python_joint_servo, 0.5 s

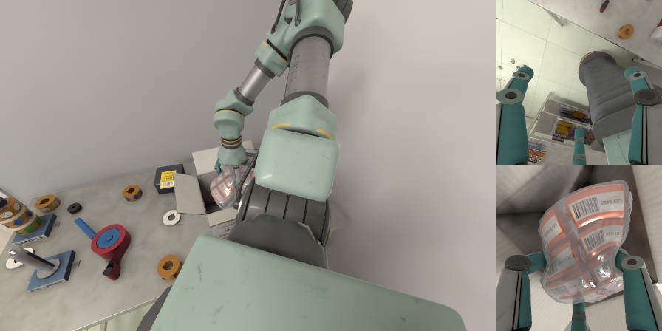R joints 3 124 -47 131 -97 43 125, 223 -495 993, 0 1 -100, 39 92 1, 55, tips 0 -39 147, 30 17 148, -28 15 147. L joints 123 28 -90 113 -94 113 -41, 371 81 1243, 1 0 -100, 0 -100 0, 142, tips 0 82 147, 71 -41 147, -71 -41 147. Torso joints 441. Base. Head -73 44. Camera 49 -82 1481, 20 -69 -69, -96 -29 0
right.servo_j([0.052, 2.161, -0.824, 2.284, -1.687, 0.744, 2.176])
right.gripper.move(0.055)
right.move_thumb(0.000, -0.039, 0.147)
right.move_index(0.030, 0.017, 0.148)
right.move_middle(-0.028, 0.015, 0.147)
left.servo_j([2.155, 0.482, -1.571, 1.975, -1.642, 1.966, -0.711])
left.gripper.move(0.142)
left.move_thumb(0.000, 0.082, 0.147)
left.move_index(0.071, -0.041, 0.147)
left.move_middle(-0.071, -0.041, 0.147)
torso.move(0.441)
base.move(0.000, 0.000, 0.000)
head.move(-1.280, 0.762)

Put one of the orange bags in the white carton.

right.servo_j([-0.111, 1.876, -0.782, 2.195, -2.097, 0.789, 2.435])
right.gripper.move(0.040)
right.move_thumb(0.000, -0.037, 0.146)
right.move_index(0.025, 0.015, 0.146)
right.move_middle(-0.024, 0.014, 0.147)
left.servo_j([2.157, 0.484, -1.571, 1.975, -1.641, 1.967, -0.712])
